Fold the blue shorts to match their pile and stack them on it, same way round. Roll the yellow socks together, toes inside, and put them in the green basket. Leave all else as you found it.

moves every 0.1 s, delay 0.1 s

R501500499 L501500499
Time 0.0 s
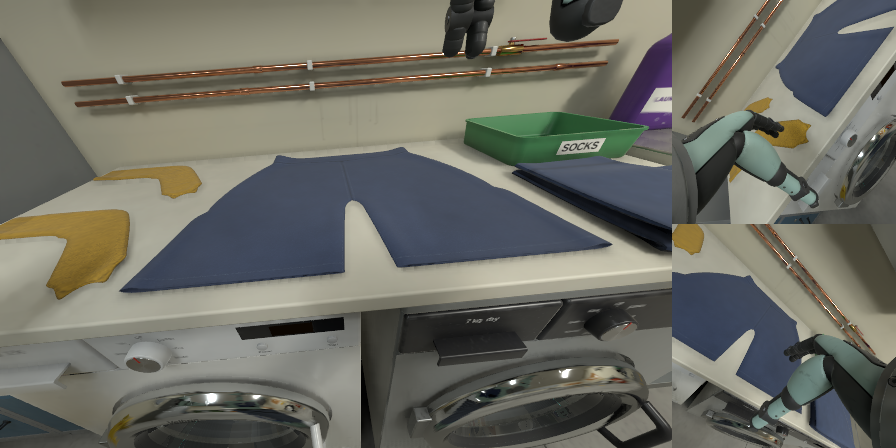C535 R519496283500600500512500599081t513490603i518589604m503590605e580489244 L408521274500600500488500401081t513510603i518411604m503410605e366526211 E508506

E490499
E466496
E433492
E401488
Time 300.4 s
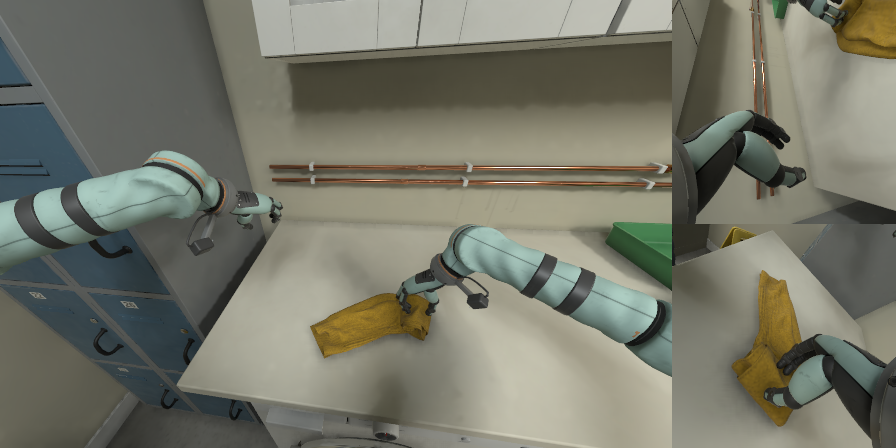C533 R543611329514599494408515536031t513518604i518561605m503561605e604568269 L457564353479582554412507454039t512487605i518435605m503435606e382539284 E515524

R505502497503500507500t500495500i500505500m500505500
R505502497504500510500t500498500i500503500m500503500
R505503497504500511500t500495500i500505500m500504500
R505504497504500511500t500497500i500503500m500503500
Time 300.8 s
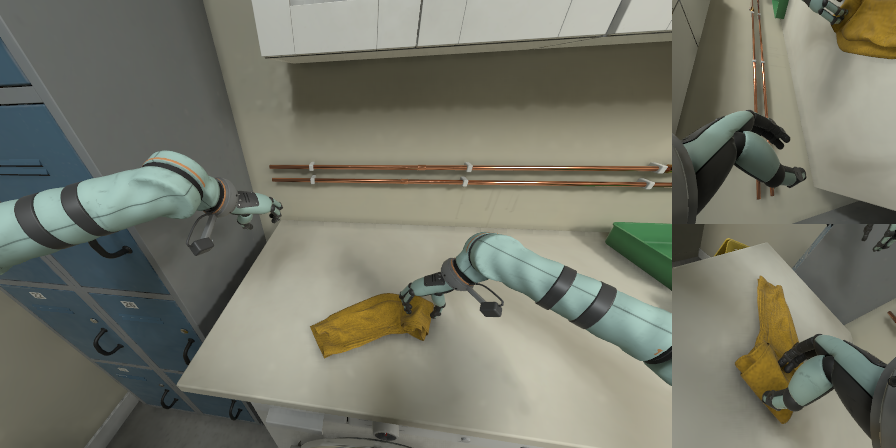C533 R545612328498600500407498537041t512513605i518567605m503567605e608573263 L457564353479582554412507454039t512487605i518435605m503435606e382539284 E515524

R503504497505500512500t500494500i500504500m500504500
R502504498505500513500t500495500i500504500m500504500
R501504499505500512500
R501504499504500510500m500502500
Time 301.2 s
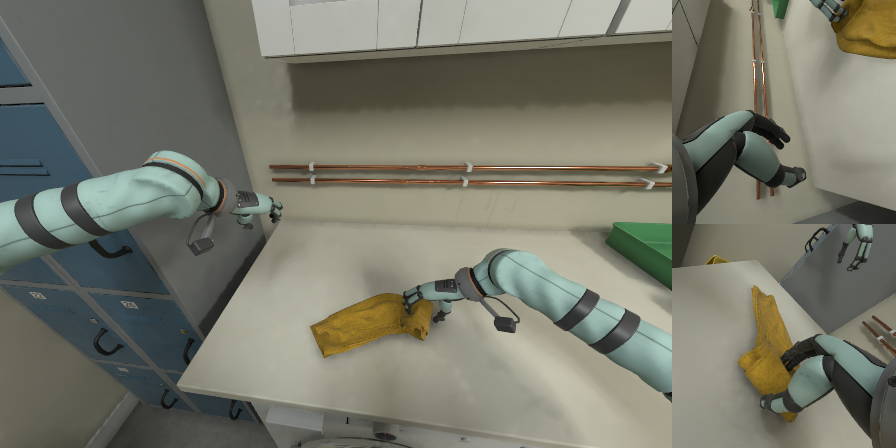C533 R545614328480598508409479536050t512508605i518571605m503571605e611582257 L457564353479582554412507454039t512487605i518435605m503435606e382539284 E515524

R501503499502500506500i500501500
R500501499m500501500
hold
hold
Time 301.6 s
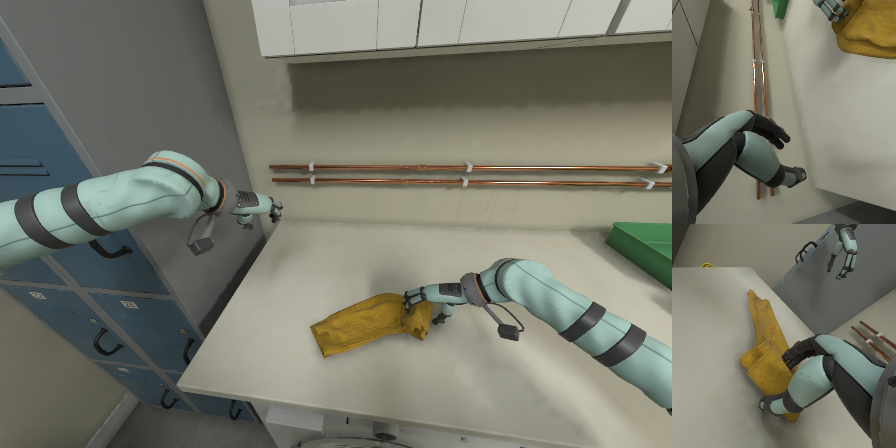C533 R545614328477597509410475536051t512508605i518571605m503572605e611584255 L457564353479582554412507454039t512487605i518435605m503435606e382539284 E515524

hold
Rt500501500i500499500m500499500
R500500500501500501500
R500501500501500502500t500503500i500497500m500497500
R499501500501500502500t501505500i500497500m500498500
R499500501502500503500t501516498i500490499m500495499
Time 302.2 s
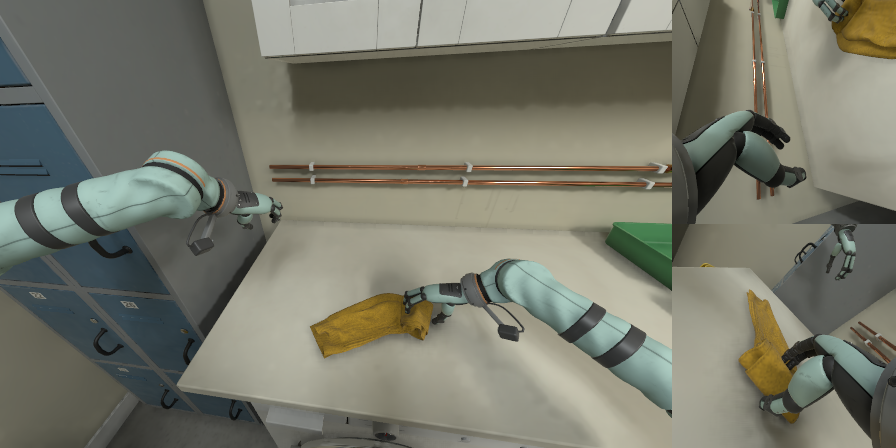C533 R545614329475596510410473535048t512509605i518570605m503570605e611585255 L457564353479582554412507454039t512487605i518435605m503435606e382539284 E515524

R499500501502500504500t500503500i500497500m500496500
R499501500501501504500t501513498i500490499m500494499
R499501500501501503500t502524493i499482496m500489498
R499500500502500503500t503534487i499476493m500486497
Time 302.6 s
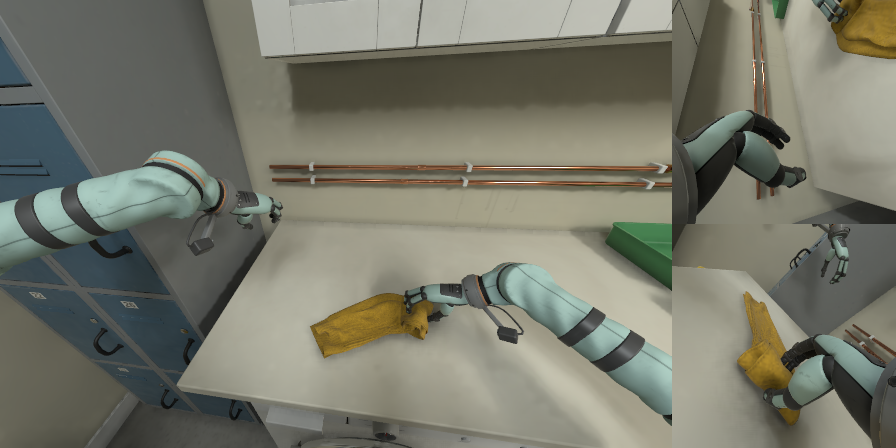C533 R544615329470595512412468535031t513520604i518562605m503565605e611588254 L457564353479582554412507454039t512487605i518435605m503435606e382539284 E515524

R499500500502500503500t503528488i499480493m500487497
R499500500502500503500t502515494i500487496
R499500499501500503500t501508498i500491498m500496500
R499500499501500504500t501505499i500492499
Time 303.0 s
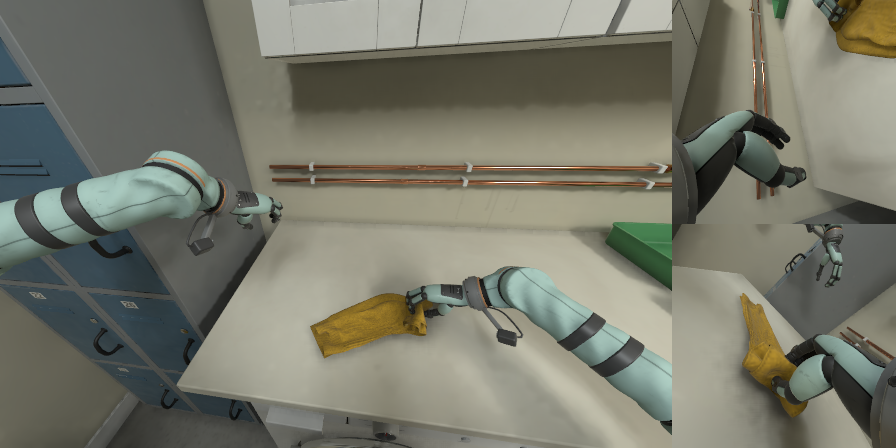C533 R543614330465593514414463534008t514533601i517553603m503555603e610590253 L457564353479582554412507454039t512487605i518435605m503435606e382539284 E515524

R499500500502500504500t500504499i500493499
R498500500502500503500t500506498i500492498m501496499
R498500499501500503500t501509497i500491497m501495499
R499499499501500503500t501512496i500489497m500494499
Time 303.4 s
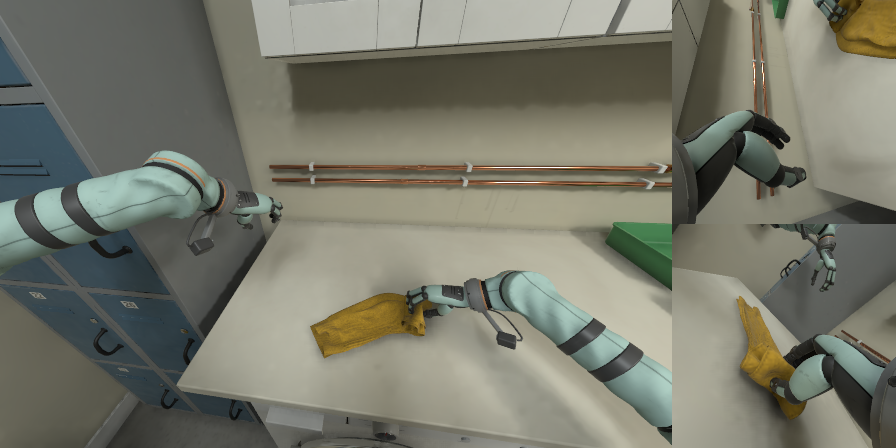C533 R543614330461590516416457534009t514532602i517553604m504554604e609592251 L457564353479582554412507454039t512487605i518435605m503435606e382539284 E515524

R499499500500500501500t503522490i499482493m500491497
R498499500500500498500t503527485i499478490m500489495
R497498500500500497500t503528484i499477489m501489495
R497496500499500498500m501489495
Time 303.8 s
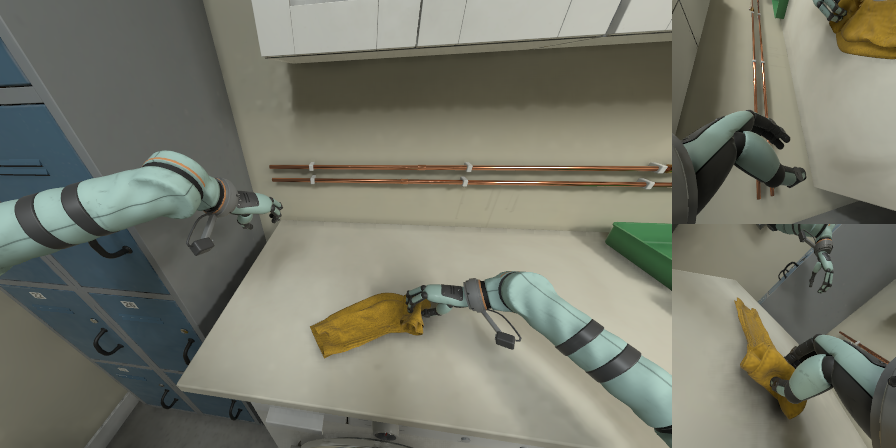C533 R542614330461590516416457533006t514533602i517552605m503552604e609591252 L457564353479582554412507454039t512487605i518435605m503435606e382539284 E515524

R498497500499500498500m500488495e502492505
R499498499t503528484i499476489
Rm500488495
Rm501488495
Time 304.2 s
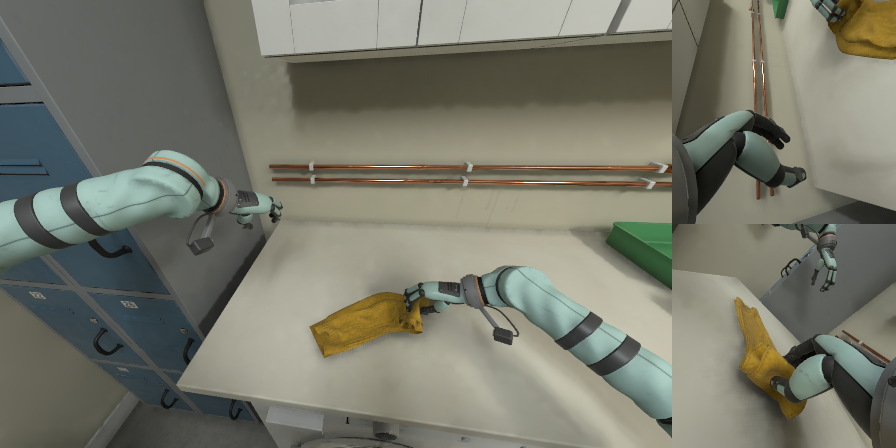C533 R541612330463592515415460534006t514533602i517552605m503551604e610589253 L457564353479582554412507454039t512487605i518435605m503435606e382539283 E515524

Rt504529483i500475488
hold
Rt504530483m500488494
hold
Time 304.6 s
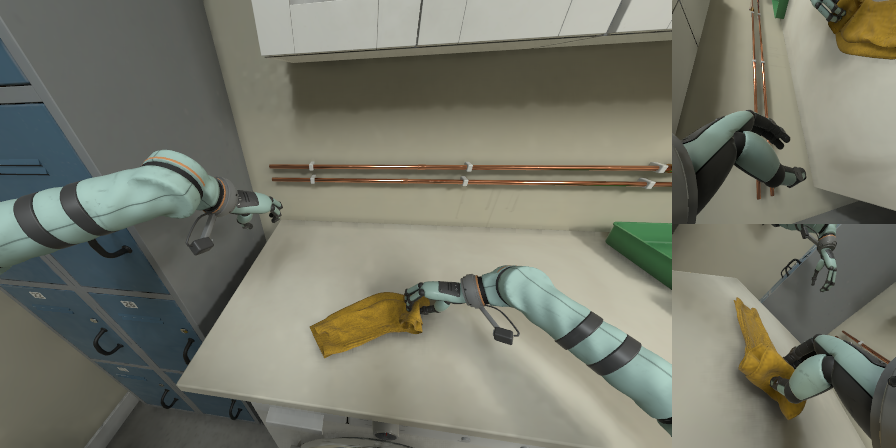C533 R541612330463591515415460534006t514533602i518551605m503551605e610589253 L457564353479582554412507454039t512487605i518435605m503435606e382539283 E515524

R499500499500500499500
R499499500499499497500
R500498500498499495500t503529484i499476489m502488495
R499497500498498493500t503528485
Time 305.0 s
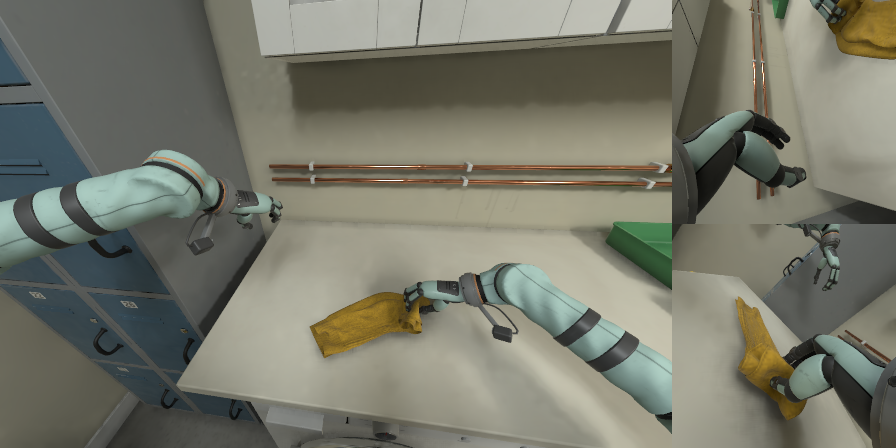C533 R541612331468594513412465534006t514533603i517552605m503550605e610587255 L457564353479582554412507454039t512487605i518435605m503435606e382539284 E515524

R498496500497497491500i499477489
R497495500496497489500t503527486i500477490
R497495500495497487500t503526487i500479491m500490496
R497495500495496485500t502525488i499480491
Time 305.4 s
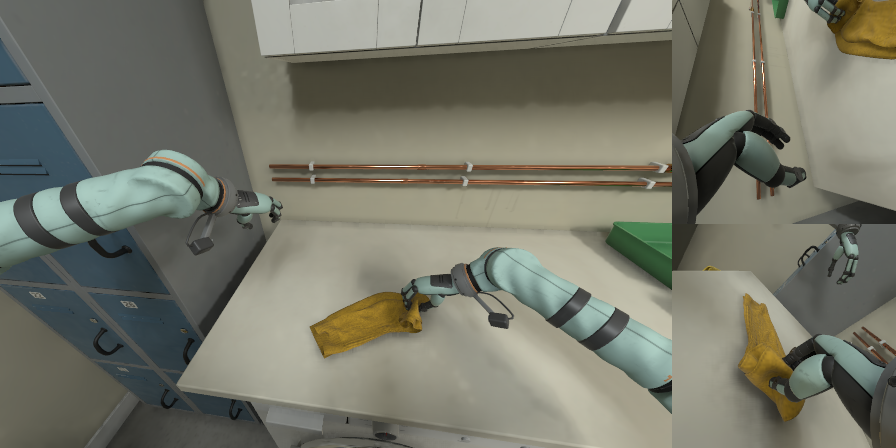C533 R540610331482598506407481531006t514531603i517551605m504549605e608579261 L457564353479581554412507454039t512487605i518435605m503435606e382539284 E515524

R496496500495496485500t502524489i500481492m500491496
R496496500495496485500t501522490i498483493m501492496
R496497500495496484500t499521492i493488495m501493497
R495498500496496484500t499518494i493491497m500494498
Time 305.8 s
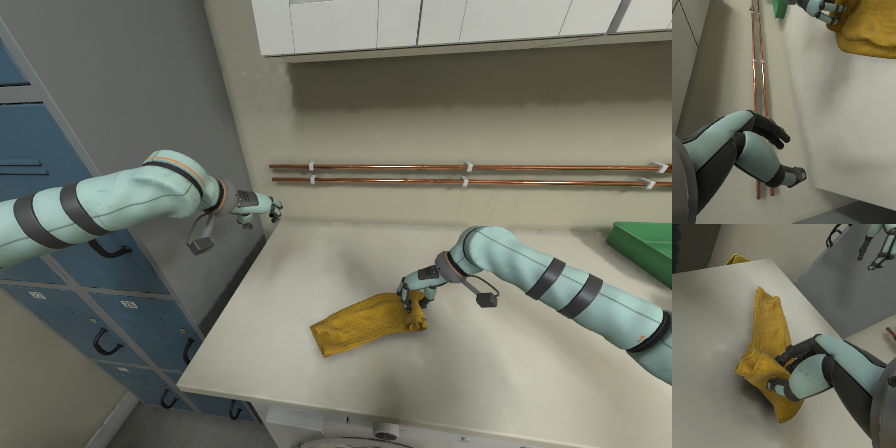C533 R540609331506600498404506526007t514529604i520549605m504549605e603569270 L457564353479581554412507454039t512487605i518435605m503435606e382539283 E515524

R495498500497495484500t500516495i497490497
R495498499497495484500t501514495i499491497m500496498
R494499499497496484500t501512496i500492497m500496499
R493500499498496484500t500510497i500494498m501497499
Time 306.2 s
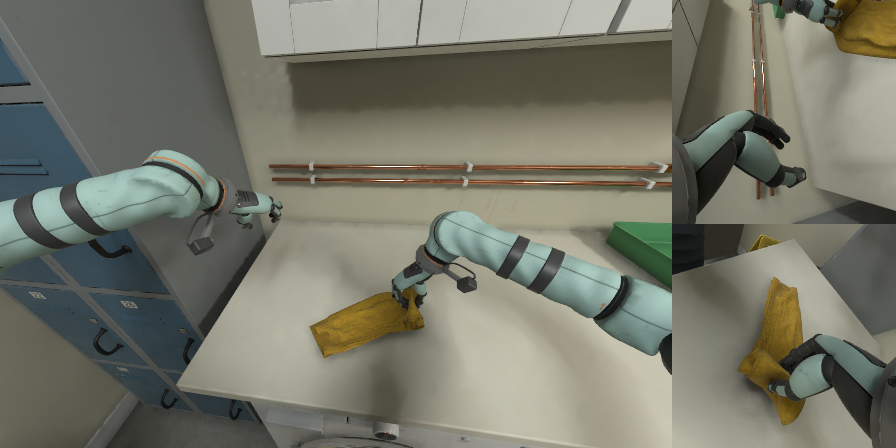C533 R538608331530595494407531518008t513528605i517549605m503548605e594561277 L457564353479581554412507454039t512487605i518435605m503435606e382539283 E515524

R493500499498495484500t500508498i500495499m500498500
R493500499497495484500t500507498i500496499
R493500499498495484500t500506499m500499500
R493501498498495484500i500497499
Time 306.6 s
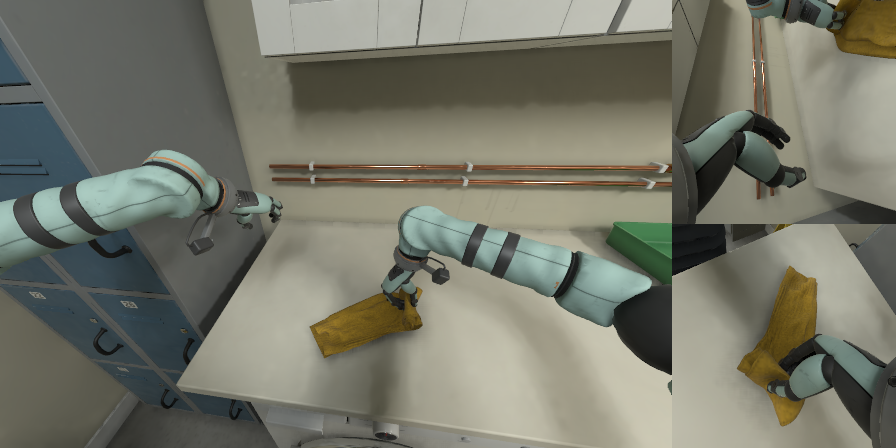C533 R536608331553584494416554510009t513527605i518549606m503549606e583556282 L457564353479582554412507454039t512487605i518435605m503435606e382539283 E515524

R494502498499496484500
R494502499499496484500t500506498
R493503499499495484500
R493504498500495485500
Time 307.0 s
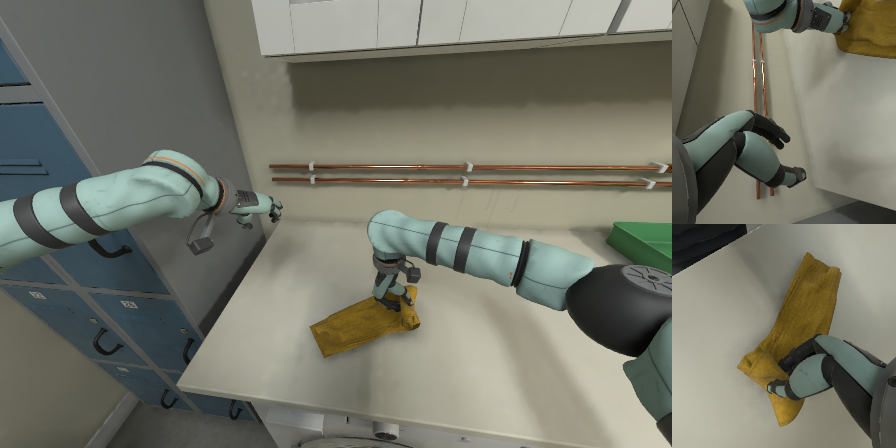C533 R533609331573568496432573503009t513527605i518549606m503549606e570552286 L457564353479582554412507454039t512487605i518435605m503435606e382539283 E515524

R494505498500496486500t500505499
R495505498500497488500
R495505498500497489500
R496503498500497492500
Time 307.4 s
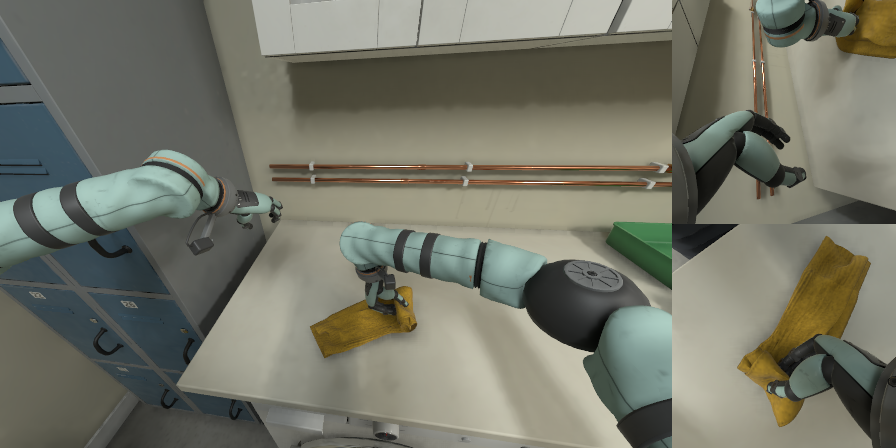C533 R531610331585553500447585499009t513527605i518549606m503549606e560552287 L457564353479582554412507454039t512487605i518435605m503435606e382539283 E515524

R498502499500498494500
R499502499
hold
hold
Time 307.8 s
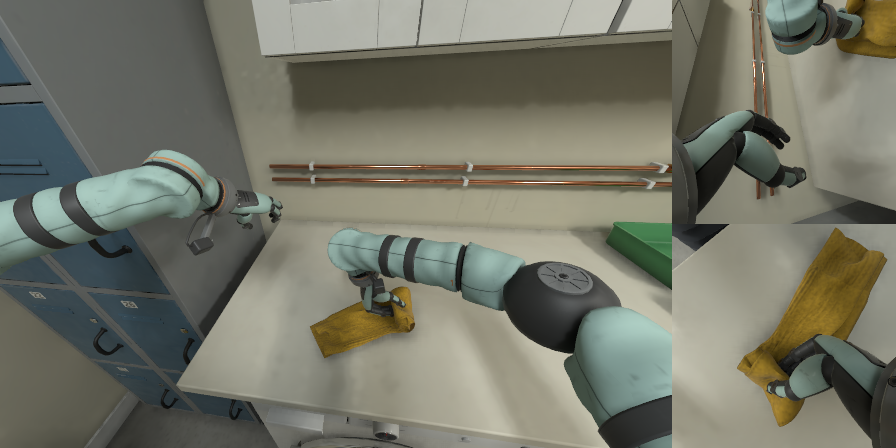C533 R531611331588548502452588498009t513527605i518549606m503549606e557553287 L457564353479582554412507454039t512487605i518435605m503435606e382539283 E515524

hold
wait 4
R501500498501500501500i500498500
R500501498501499502500t500504499i500499500m500500499
R500501499500499503500t500501499i500502500m500502500
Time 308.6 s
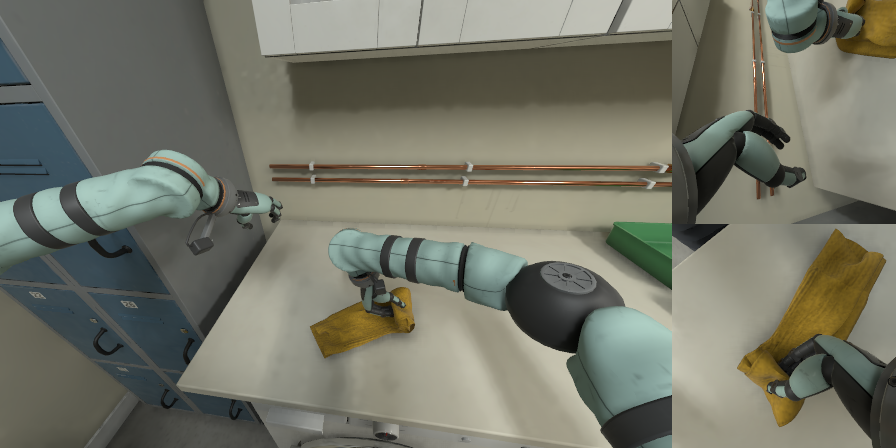C533 R531611331587550503450587498010t513527605i518550606m503549605e558553287 L457564353479582554412507454039t512487605i518435605m503435606e382539283 E515524

R499501498500499504500i500501499
R498501498500498504500t500497499i500506499m500506500
R498501499500498505500t500500499i500502499m500502500
R498500499500499508500t500495499i499507499m500507499
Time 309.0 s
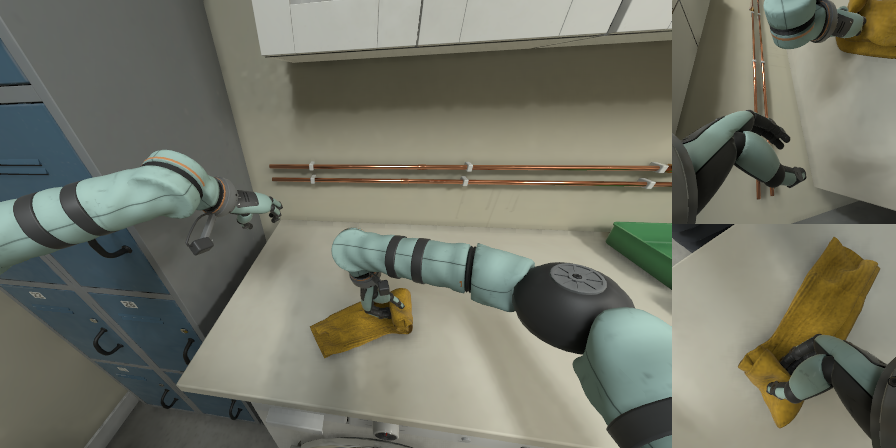C533 R529612331582557505443582497016t513525605i518554605m503553605e561553287 L457564353479582554412507454039t512487605i518435605m503435606e382539283 E515524

R497500498500499510500t500497500i500502500m500504500
R497500498499500513500t500494499i500504500m500508499
R496499499499500516500t500497500m500507500
R496499499499500517500t500497500i500503500m500508500
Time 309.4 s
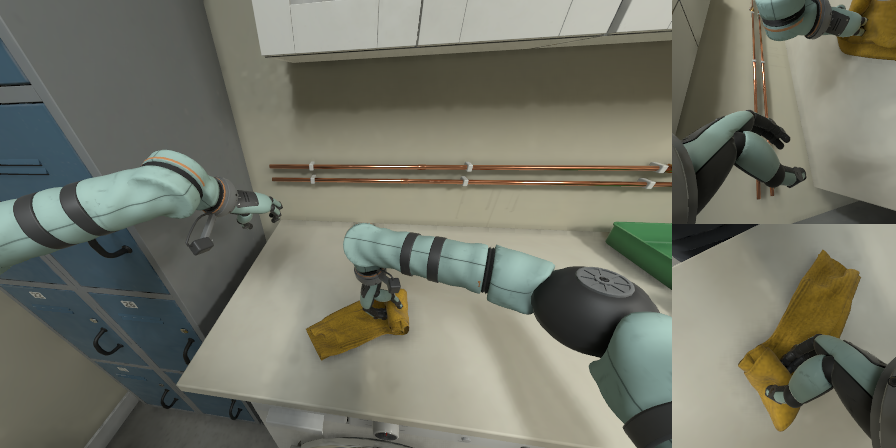C533 R527612330571571505430571496025t513520604i518558605m503559604e568555286 L457564353479582554412507454039t512487605i518435605m503435606e382539283 E515524

R496499498499500517500t500497500i500503500m500507500
R496499498499500517500
R497499499499500517500t500499500m500502500
R498499499499500516500m500498500
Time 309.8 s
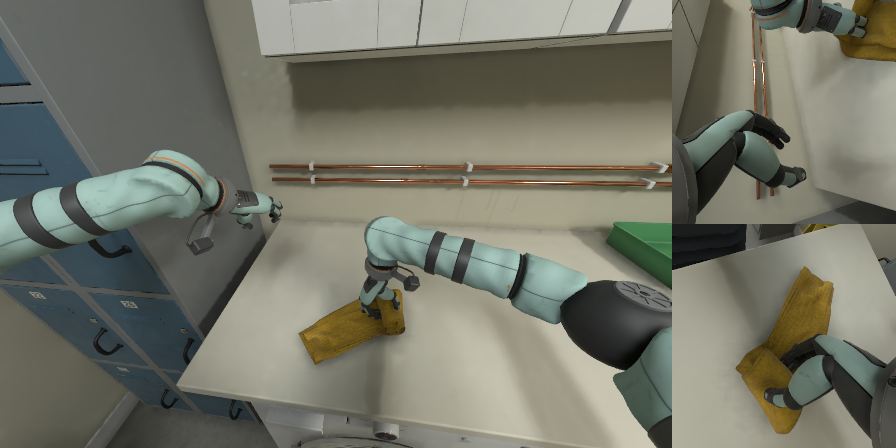C533 R525612330550587503413550495032t513518604i518560605m503565604e577560284 L457564353479582554412507454039t512487605i518435605m503435606e382539283 E515524

R499499499499500516500t501506499i500497499m500499500
R499499499499500517500t501515497i499491498m500496500
R499499498499500517500t502523493i499485496m500494499
R499498499499500517500t502519494m500494499
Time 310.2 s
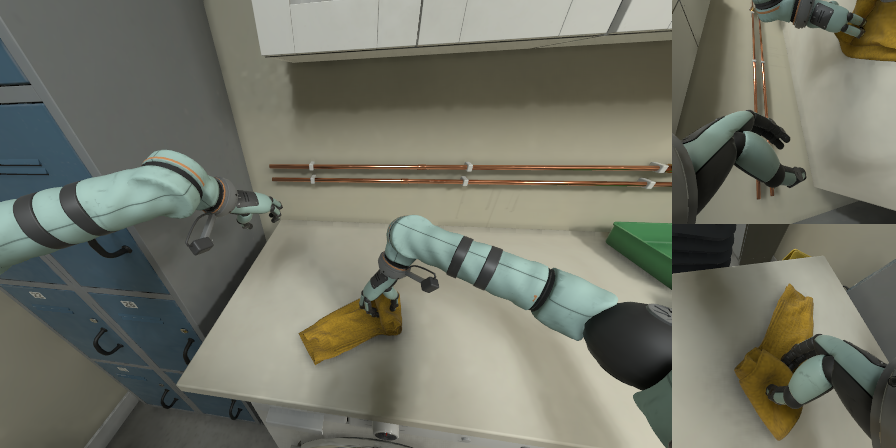C533 R523612330526596502404526495016t513529602i517553603m503562604e584566281 L457564353479582554412507454039t512487605i518435605m503435606e382539283 E515524

R500498499499500517500t501508498i500494499
R501499499498500517500t500500501i500498500m500499500
R502499499499500516500t500499501i500499500
R502498499499500516500t500496502i500501501m500501501
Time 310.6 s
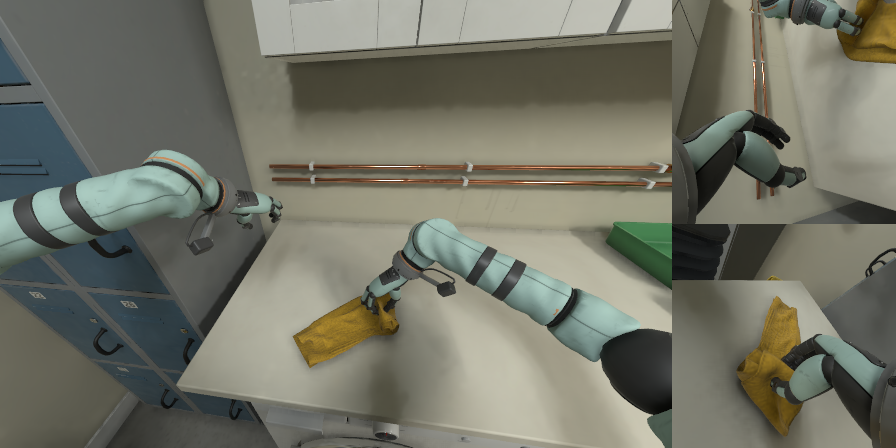C533 R522611330501600500400501494011t513531602i517552604m503558604e589574277 L457564353479582554412507454039t512487605i518435605m503435606e382539283 E515524

R503498499499500517500t500491502i500505501m500502501
R503499499499500517500t500487502i500508501m500503501
R503499499499500515500t499488502i500508501
R503499499499500512500
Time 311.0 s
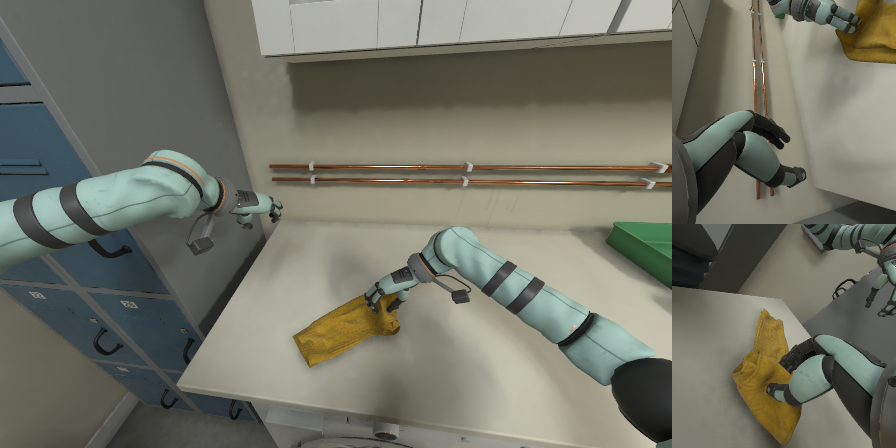C533 R523610330476597499403476495027t513521604i517559605m503561605e592581273 L457564353479582554412507454039t512487605i518435605m503435606e382539283 E515524

R502499499500500509500t500497500i500502500
R501500499500500505500
hold
hold
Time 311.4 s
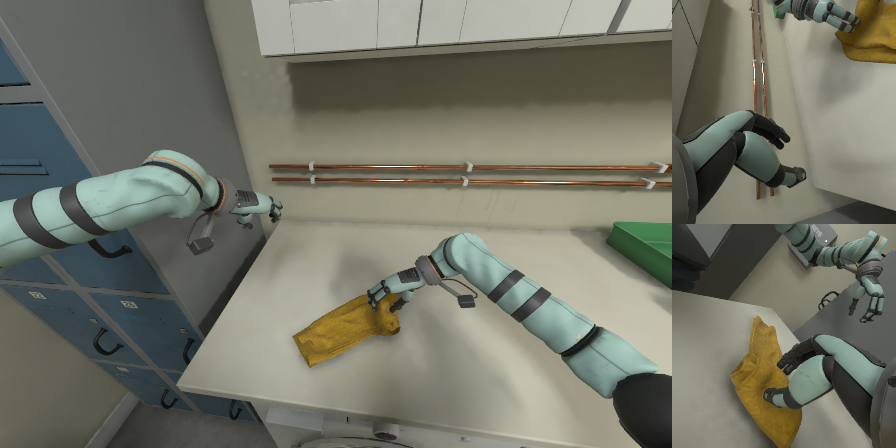C533 R523609330467594498406467495031t513518604i517561605m503561605e592584271 L457564353479582554412507454039t512487605i518435605m503435606e382539283 E515524

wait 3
R501500500500500501500
R502500500500501502500t500506499i500496500m500498500
R503500500500501503500t500502500i500498500
R504500501500501505500t500505500i500497500
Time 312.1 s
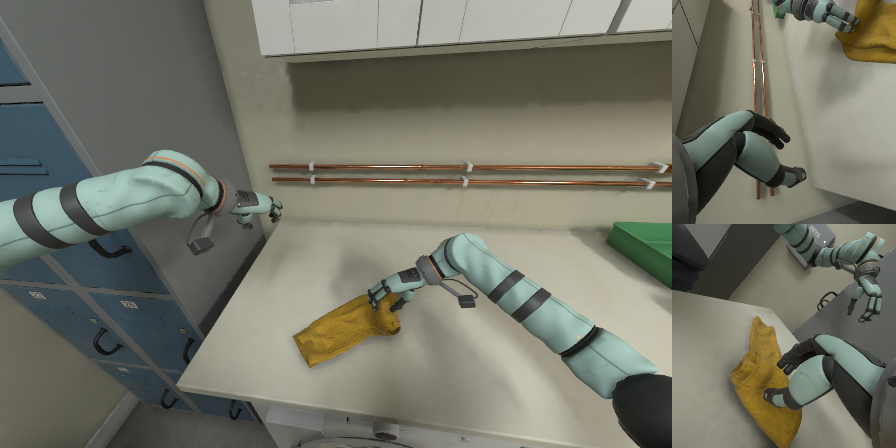C533 R524609330465594498406465496028t513520604i517560605m503561605e593585271 L457564353479582554412507454039t512487605i518435605m503435606e382539283 E515524

R504501502500501506500t501518495i500489497m500494498
R504501501500501505500t503531487i500480493m500489496
R504501500500501505500t504534484i500477491m500487496
R504500500500501504500t503523488m501490497
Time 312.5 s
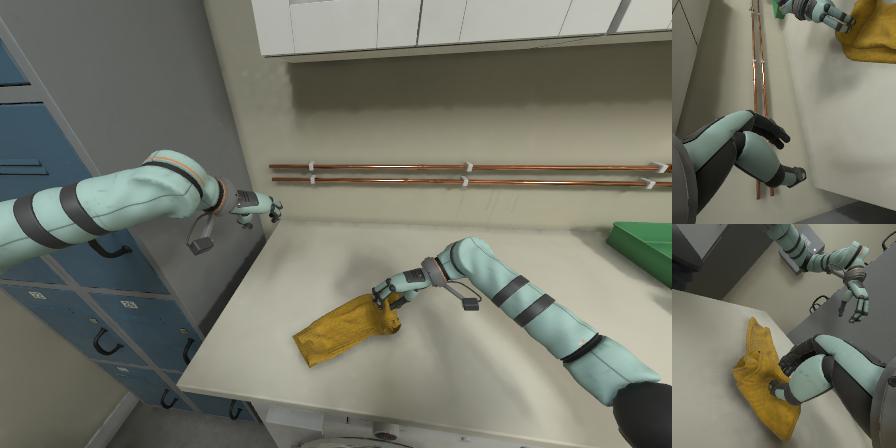C533 R525610331458591499409458497002t514536600i518549603m503553603e593588269 L457564353479582554412507454039t512487605i518435605m503435606e382539283 E515524

R503500500500501498500i498483493m501492498
R502500500500500491500t502519490i494485494
R501500499500500487500t501514494i493490497m500494499
R500501499500500486500t501511496i494492497m500496499
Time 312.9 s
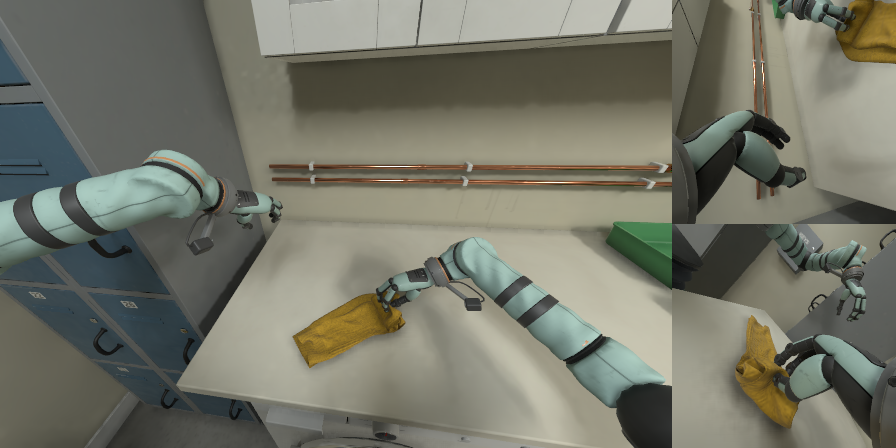C533 R526610332467594499406467498000t512539600i518549604m504549603e593584270 L457564353479582554412507454039t512487605i518435605m503435606e382539283 E515524

R500501499501500486500t502504499i499494498m500498500
R501501499501500485500t501494502i499500500m500502501
R501501499500500485500t500486504i499505501m500505502
R500501499500500487500e497482508
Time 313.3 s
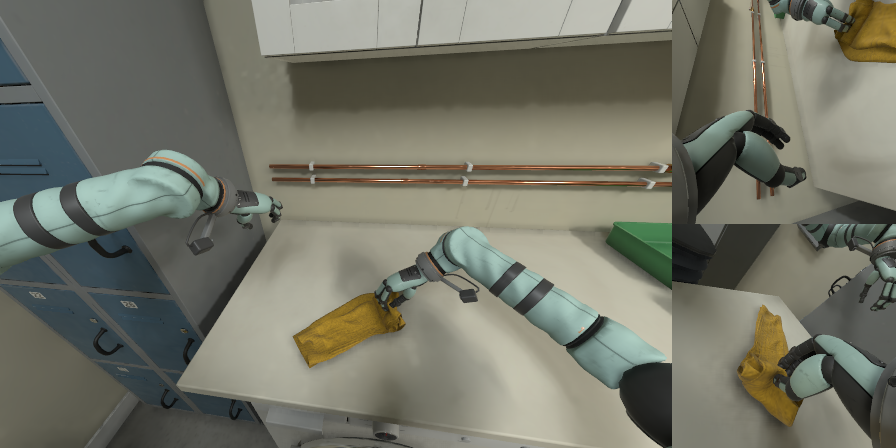C533 R527611332486599499401486498002t512535602i518550604m504550604e593578274 L457564353479582554412507454039t512487605i518435605m503435606e382539283 E515524

R501502499t500485502i500509501m500507501
R503502499500500500500t500495500i500503500m500502500
R505502498500500503500t500494500i500505500m500505500
R505502498500500505500t500499500i500501500m500502500
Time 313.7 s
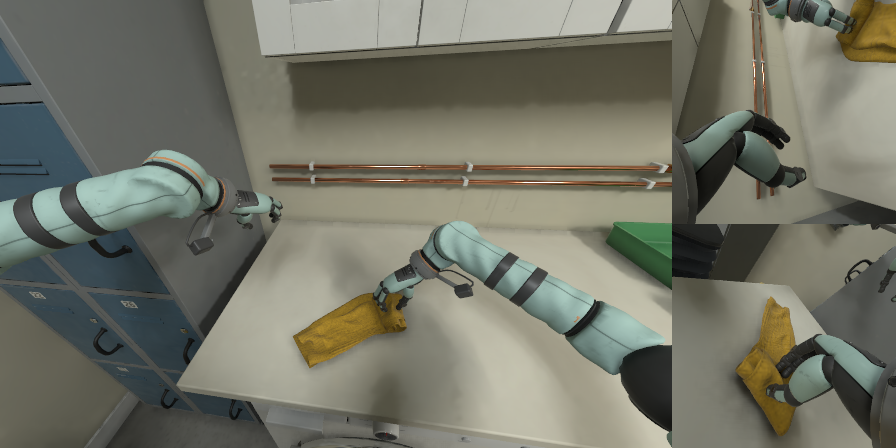C533 R528611332493600499400493498022t512522604i517556605m504556605e593576274 L457564353479582554412507454039t512487605i518435605m503435606e382539283 E515524

R504502499500500505500t500495500i500506500m500506500
R503502500500500505500t500498500i500502500m500502500
R502503499500500507500t500495500i500505500m500505500
R502503499500500509500
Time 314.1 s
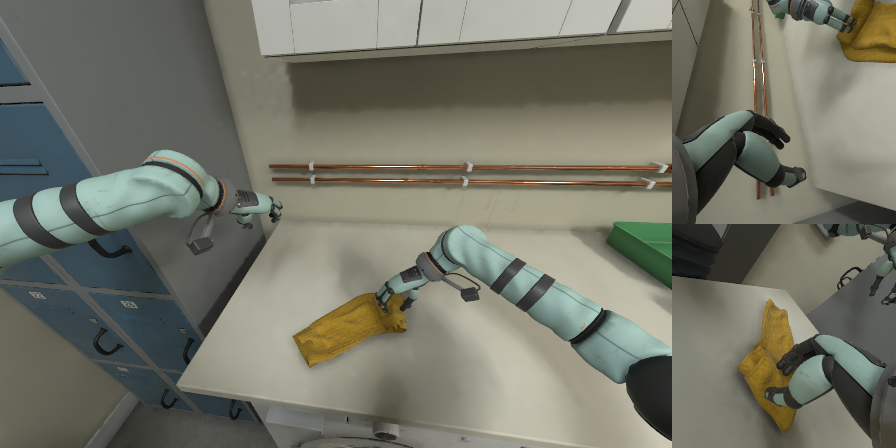C533 R530612332485599499401485498029t512519604i517560605m504560605e594579272 L457564353479582554412507454039t512487605i518435605m503435606e382539283 E515524

R502504499500500511500
R502504499500500513500
R502504499500500511500
R500503499500500508500
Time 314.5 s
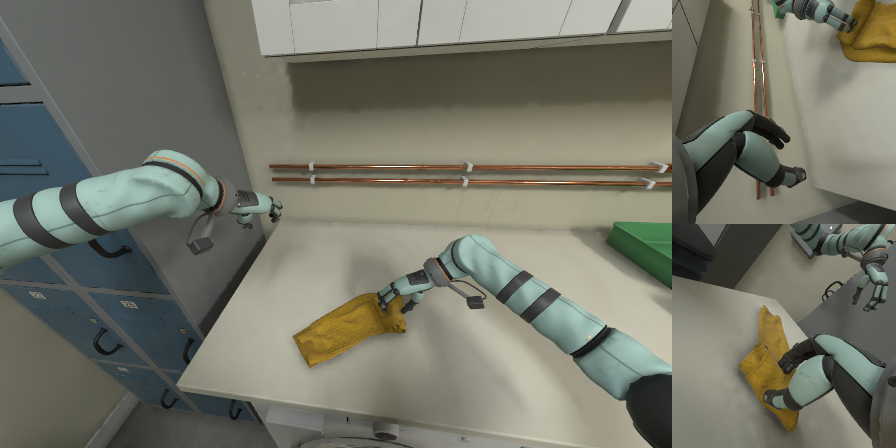C533 R530614332468595499405468498035t512516604i517563605m504563605e595585269 L457564353479582554412507454039t512487605i518435605m503435606e382539283 E515524

Rt501499500
R500501499
Rt501498500
hold
hold
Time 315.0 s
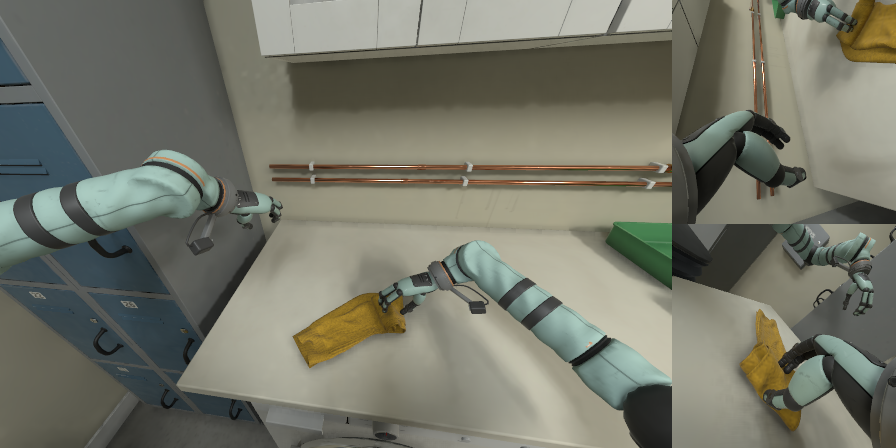C533 R530614332463593499407463498036t513515605i517563605m504563605e595586269 L457564353479582554412507454039t512487605i518435605m503435606e382539284 E515524

Rt501498501
hold
Rt501497501
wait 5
R500500499500500496500t501497500i500501500m500501500
R499498499500500492500t501496500
R499498499500500489500
R499497498501500488500t499498500i500503500m500503500
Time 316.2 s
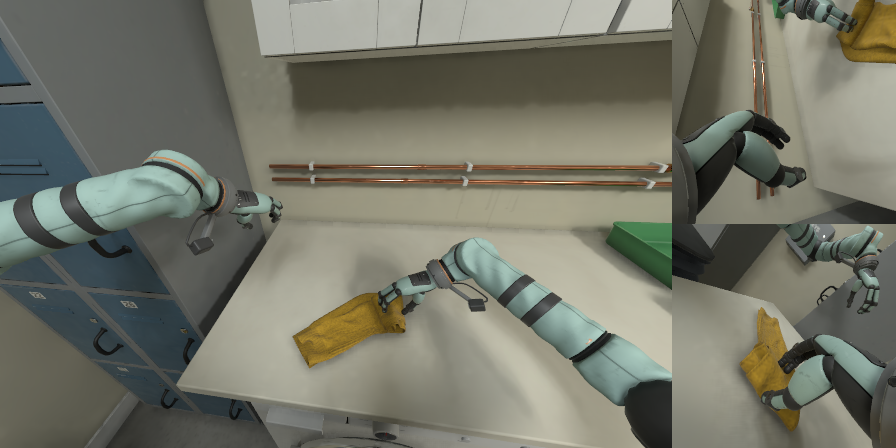C533 R530613332471596499404471498039t513512605i517564605m504564605e595583270 L457564353479582554412507454039t512487605i518435605m503435606e382539283 E515524

R500498498501500491500t499500500i500502500
R502499499500500495500t499499500i500503500m500503500
R503500499t500499500i500503500m500503500
R503500499t500498500
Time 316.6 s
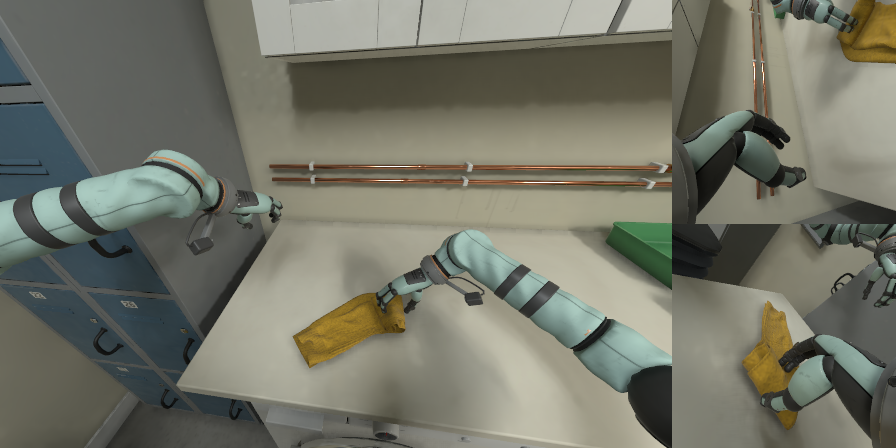C533 R531613332482598499402482498044t513511605i517567605m504567605e595580272 L457564353479582554412507454039t512487605i518435605m503435606e382539283 E515524

R503501499500500501500t500497500i500504500m500503500
R503501499500500502500i500502500
R502501499500500503500t500497500i500503500m500503500
R502502499500500505500
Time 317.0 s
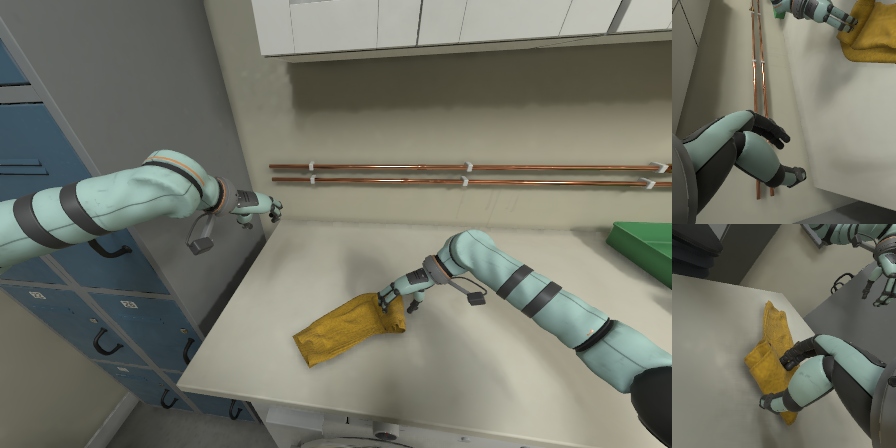C533 R532613332480598499402480498049t513508605i517570605m504570605e596581271 L457564353479582554412507454039t512487605i518435605m503435606e382539283 E515524

R501503499500500507500
R500503499500500508500
R500502499500500505500
hold
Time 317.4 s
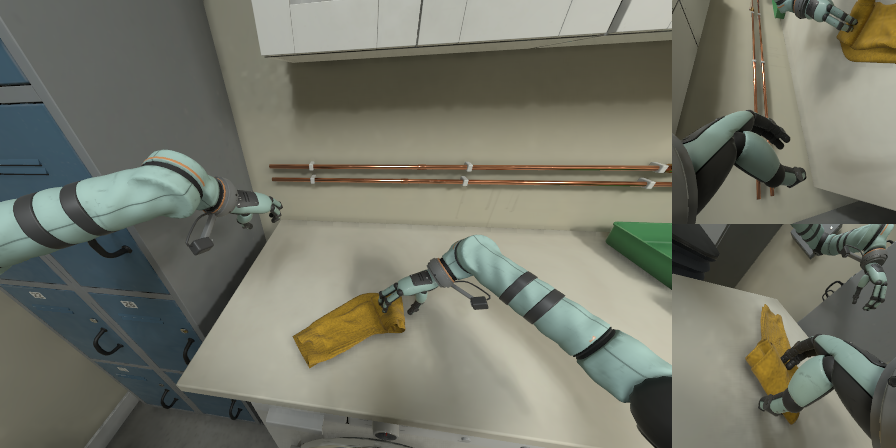C533 R532614332471596499404471498052t513507605i517572605m503572605e595584269 L457564353479582554412507454039t512487605i518435605m503435606e382539283 E515524

hold
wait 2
R500501499500500501500i500499500m500499500
R499501499500500502500t500504500i500497500m500498500
R498501499500500503500t501517498i500489499m500494499
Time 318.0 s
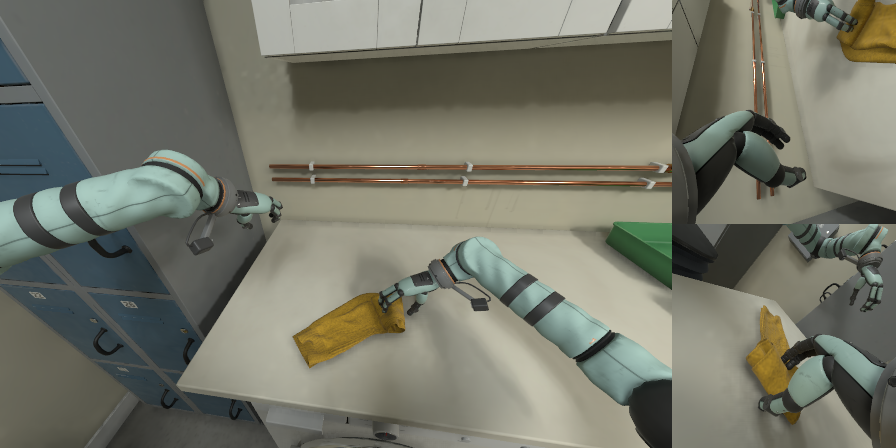C533 R532614332469595499405469498052t513507605i517571605m503571605e595585269 L457564353479582554412507454039t512487605i518435605m503435606e382539284 E515524

R498501499500500503500t501523497i500485499m500492499
R498501499500500504500t502532491i500478496m500487498
R498501499500500504500t502526491i500480495m500487498
R498500499500500503500t501513496i500487497m500490499
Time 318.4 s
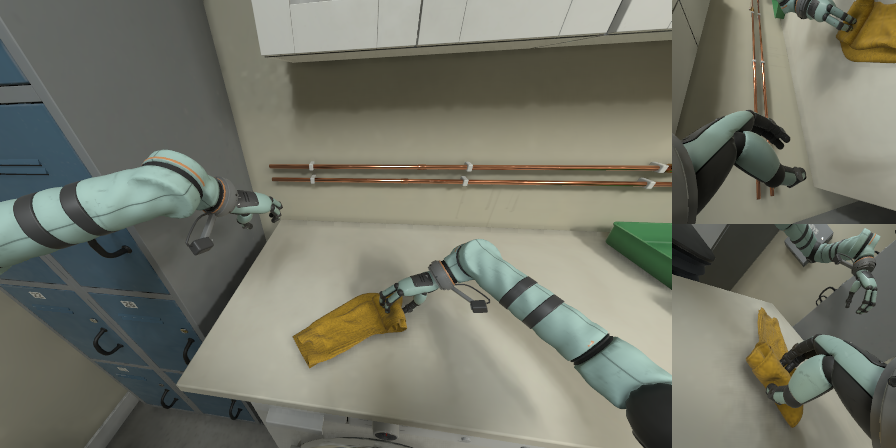C533 R531614332464593499407464498013t514532601i517554603m504561604e595587269 L457564353479582554412507454039t512487605i518435605m503435606e382539283 E515524

R498500499500500503500t500503500i500493499
R499500499500500504500t500498501i499497500m500499501
R499500499500500504500t499492503i500502501m500502501
R499501499500500503500t499487503i500506501m500504501
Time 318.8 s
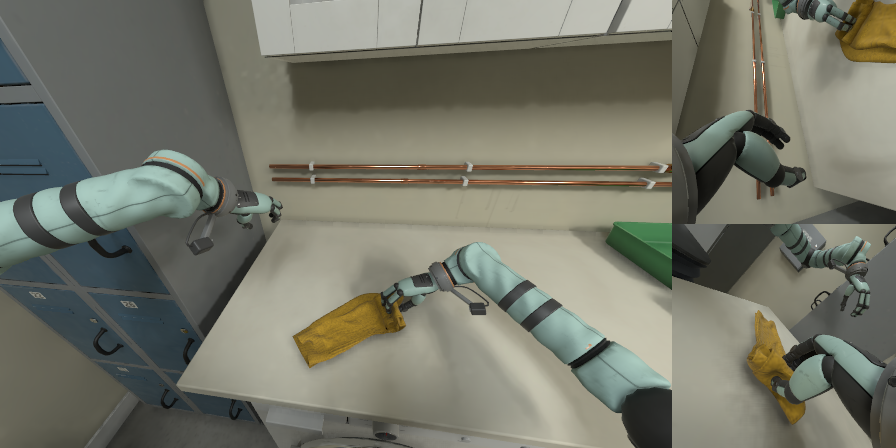C533 R530614332459591499409459498009t514532601i518553604m503555604e594588268 L457564353479582554412507454039t512487605i518435605m503435606e382539283 E515524

R499501499500500503500t499490503i500504501m500502501
R498500499500500503500t499492502
R498499499500500503500t500500501i500499501m500499501
Rt501508499i500497500m500499500
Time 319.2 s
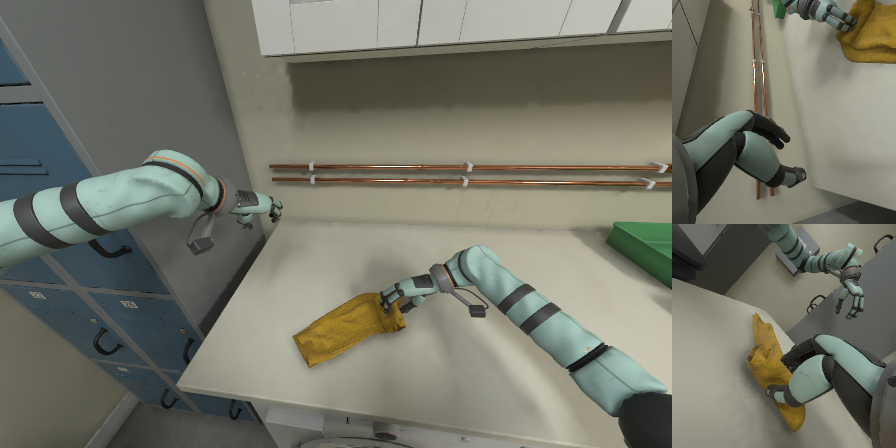C533 R529614332455589499411455498024t512521605i518557605m503557605e593589268 L457564353479582554412507454039t512487605i518435605m503435606e382539283 E515524

R498499499501500501500t502523493i500488496m500494498
R497499499501500499500t504535484i499479491m500489495
R497498499500500497500t504533482i499478490m500488495
R497497499500500496500
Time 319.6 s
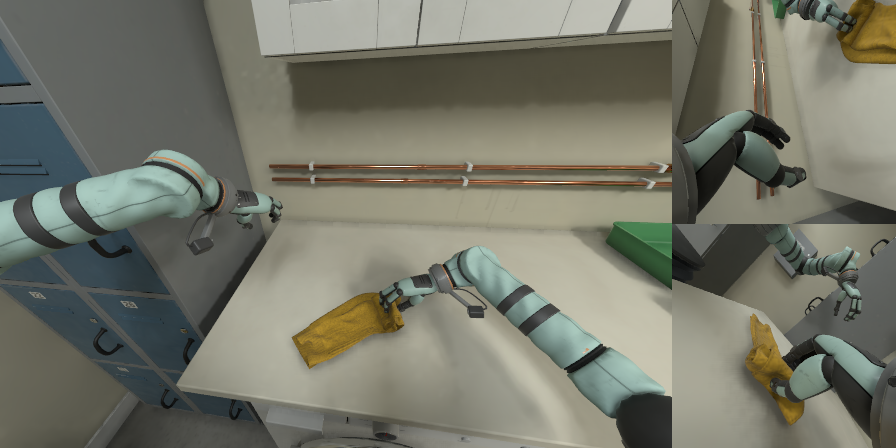C533 R528613332455589499411455498006t513534602i517551604m503552603e593589268 L457564353479582554412507454039t512487605i518435605m503435606e382539283 E515524

R497497499500500495500
R498498498500500496500t504528483i498480491m501491497
R499498498500500497500t504529483i498479491
R499499499m501490497
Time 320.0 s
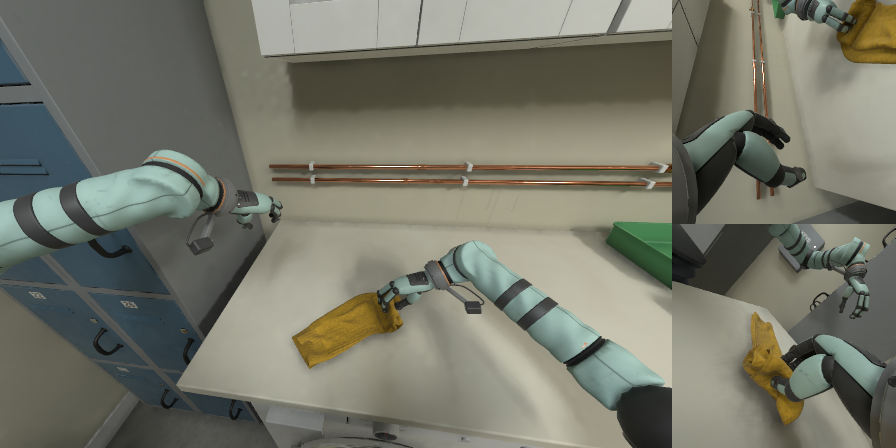C533 R527612332461592499408461498005t514534602i520551604m503551603e594587269 L457564353479582554412507454039t512487605i518435605m503435606e382539283 E515524

hold
Rt505530482i500478490m500490496
hold
Rt505530483
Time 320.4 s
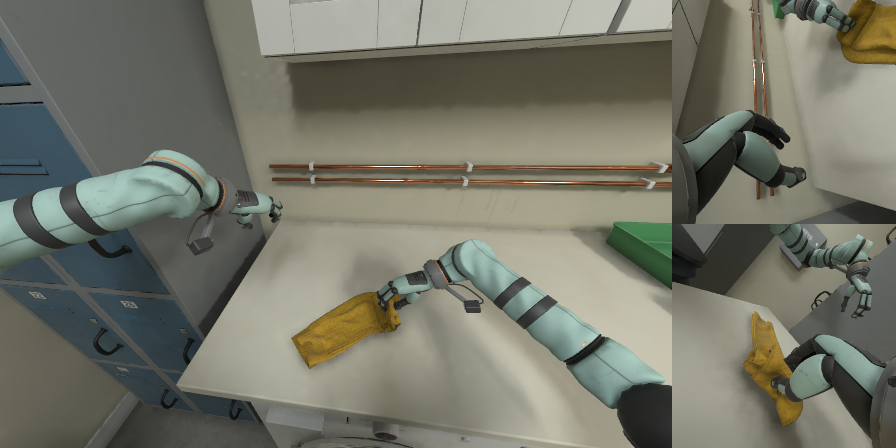C533 R527612332462592499408462498004t513534603i517551604m503550604e593587269 L457564353479582554412507454039t512487605i518435605m503435606e382539283 E515524

Rt504529484i499479491m501491496
Rt503527486i499481492m501492497
R500499499501499497500t503526487i498482492
R501498498501499495500t503524488i499483493m500493497
